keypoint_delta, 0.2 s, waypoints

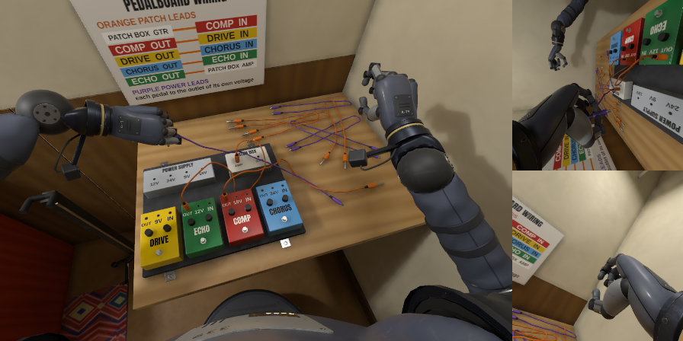R 234 307 427, -10 50 86, -5 -87 50, 10, tips 17 29 106, 18 65 108, 7 43 74, -10 41 66, -21 39 59. L -208 400 382, 20 73 65, -97 4 25, 0, tips 18 -36 106, 20 -55 108, 6 -46 62, -10 -43 55, -22 -42 51. Base. Head -6 55. Camera 605, 0 82 57, 100 0 0

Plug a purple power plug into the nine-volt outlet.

R500500500t500500500i499500500m500500500r500500500l500499500 L495513490515473522515472520t501490495i501509495m500500500r500500500l501500501 B500500500 E500500
